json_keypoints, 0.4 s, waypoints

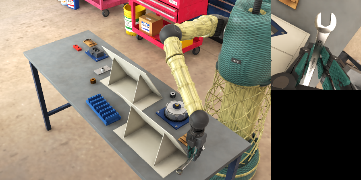R 849 108 89, 1 1 -100, 2 100 1, 21. Camera 1828 531 1301, -61 -49 -62, -62 78 -1
{"arm": {"points": [848.1, 106.6, 208.6, 848.6, 87.8, 88.4, 849.4, 128.3, 88.9]}}

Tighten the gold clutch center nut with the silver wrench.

{"arm": {"points": [794.8, 77.0, 243.5, 796.2, 71.2, 123.2, 786.5, 90.2, 124.0]}}
